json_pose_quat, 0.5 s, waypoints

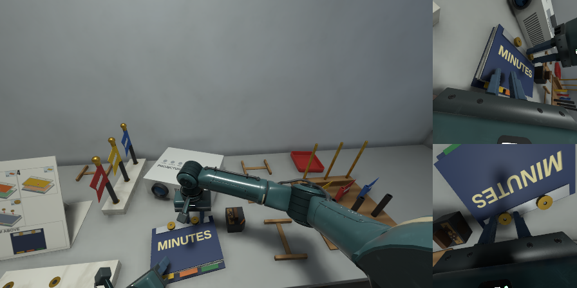R 478 -100 49, 1 1 -100, 33 94 1, 36. L 376 25 50, 68 -46 -57, -5 -81 59, 19. Base. Head -22 34. Camera 111 -33 605, 77 -31 -56, -37 -93 0
{"right": {"position": [0.478, -0.100, 0.049], "rotation": [0.003, 0.169, 0.986, 0.004], "gripper": 0.036}, "left": {"position": [0.376, 0.025, 0.050], "rotation": [0.297, 0.882, 0.089, 0.354], "gripper": 0.019}, "base": [0.000, 0.000, 0.000], "head": [-0.378, 0.593]}

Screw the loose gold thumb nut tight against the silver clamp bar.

{"right": {"position": [0.478, -0.099, 0.048], "rotation": [0.003, -0.343, 0.939, 0.004]}, "left": {"position": [0.376, 0.028, 0.046], "rotation": [0.294, 0.884, 0.091, 0.351], "gripper": 0.021}}
